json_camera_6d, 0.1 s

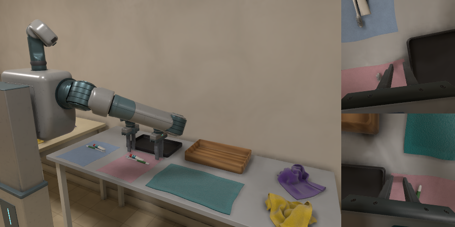R -74 276 1571, -1 96 28, -53 24 -82, 34. L -269 243 1679, -1 96 28, 53 -23 82, 34. Base. Camera 1532, 1 -96 -28
{"right": {"position": [-0.074, 0.276, 1.571], "rotation": [0.849, 0.154, -0.506, -0.529, 0.236, -0.815], "gripper": 0.034}, "left": {"position": [-0.269, 0.243, 1.679], "rotation": [-0.850, -0.157, 0.502, 0.526, -0.234, 0.818], "gripper": 0.034}, "base": [0.000, 0.000, 0.000]}

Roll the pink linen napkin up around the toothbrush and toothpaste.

{"right": {"position": [-0.074, 0.285, 1.575], "rotation": [0.849, 0.151, -0.506, -0.528, 0.238, -0.815], "gripper": 0.034}, "left": {"position": [-0.269, 0.253, 1.681], "rotation": [-0.850, -0.157, 0.502, 0.526, -0.235, 0.817], "gripper": 0.034}, "base": [0.000, 0.000, 0.000]}
